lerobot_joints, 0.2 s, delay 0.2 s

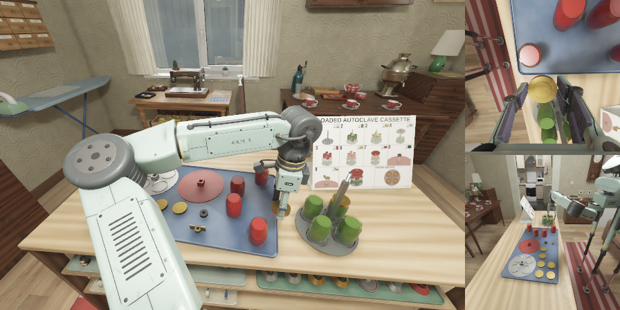R joints -49 110 75 120 -114 -93 23, 603 -104 145, 0 1 -100, 99 -13 0, 51. Torso joints 612. Base. Camera 244 7 560, 82 6 -57, 7 -100 0
{"j1.pos": -48.8, "j2.pos": 109.9, "j3.pos": 75.2, "j4.pos": 119.5, "j5.pos": -114.4, "j6.pos": -92.7, "j7.pos": 23.4, "grip.pos": 43, "t1.pos": 612.3, "forward.pos": 0.0, "left.pos": 0.0, "turn_left.pos": 0.0}

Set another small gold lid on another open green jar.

{"j1.pos": -31.1, "j2.pos": 109.9, "j3.pos": 77.3, "j4.pos": 112.1, "j5.pos": -113.4, "j6.pos": -93.4, "j7.pos": 4.1, "grip.pos": 35, "t1.pos": 612.7, "forward.pos": 0.2, "left.pos": -0.2, "turn_left.pos": 0.0}
